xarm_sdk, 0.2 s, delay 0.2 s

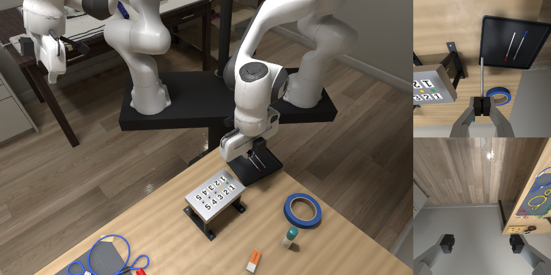R 370 -559 383, 21 -31 -93, 82 57 0, 80. L 515 -1 159, 10 6 -99, -53 85 0, 2. Camera 1019 -168 799, -67 5 -74, 7 100 0
right.set_servo_cartesian([369.7, -559.5, 382.5, -179.8, 22.0, 124.8])
right.set_gripper_position(850)
left.set_servo_cartesian([515.0, -1.5, 158.9, 179.9, 6.6, -148.1])
left.set_gripper_position(26)

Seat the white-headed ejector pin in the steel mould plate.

right.set_servo_cartesian([369.8, -559.8, 382.4, -179.8, 22.0, 124.8])
left.set_servo_cartesian([564.1, -62.8, 194.9, 180.4, 34.2, -145.1])
left.set_gripper_position(4)
